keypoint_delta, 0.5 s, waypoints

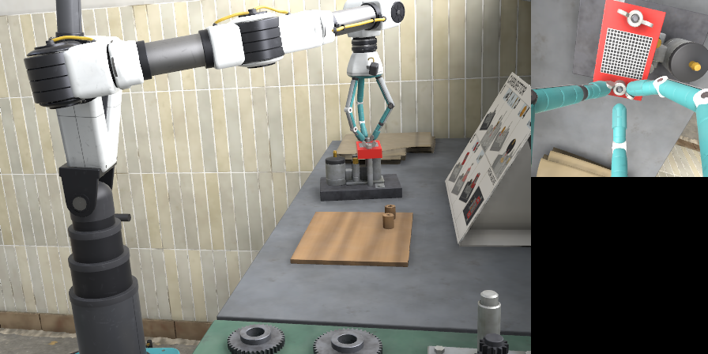R 222 338 1558, -1 100 0, -92 -1 40, 19, tips 0 -17 198, 14 7 199, -12 7 198. Base. Camera 468, -2 26 96, 100 7 0

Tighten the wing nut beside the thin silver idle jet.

R507500496469500482534500519t500502500i497499499m501499500 B500500500
